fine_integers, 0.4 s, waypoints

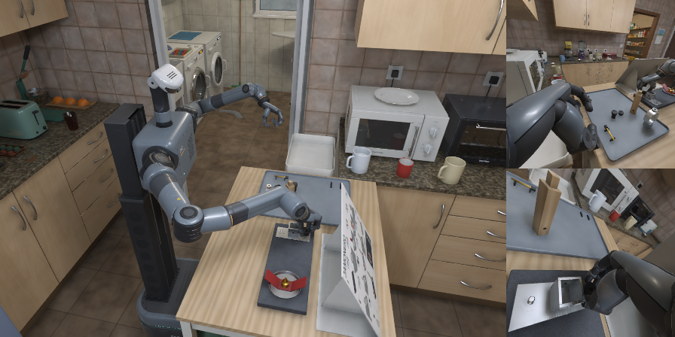R 636 -203 58, -1 0 -100, 69 72 -1, 23, tips 16 26 123, 25 65 124, 6 67 124, -13 40 67. L 464 325 222, -1 -66 -75, -98 17 -13, 12, tips 17 -26 108, 26 -66 109, 6 -44 74, -13 -40 66. Base. Camera 551 -1179 1005, -10 82 -56, 99 12 0
63638,-20336,5771,-11651,-29054,118,2349,1624,2625,12349,2519,6535,12442,560,6713,12400,-1305,3968,6664,46356,32506,22172,16151,-20168,7463,1247,1745,-2612,10813,2571,-6612,10885,560,-4407,7445,-1313,-4040,6630,0,0,0

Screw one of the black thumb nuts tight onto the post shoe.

63645,-20460,5697,-1926,-31297,73,2850,1702,2355,12343,2519,6835,12442,560,6830,12398,-1312,4021,6675,46345,32421,22175,16180,-20251,7458,1235,1754,-2609,10817,2534,-6622,10880,560,-4408,7456,-1330,-4000,6576,-7,0,2
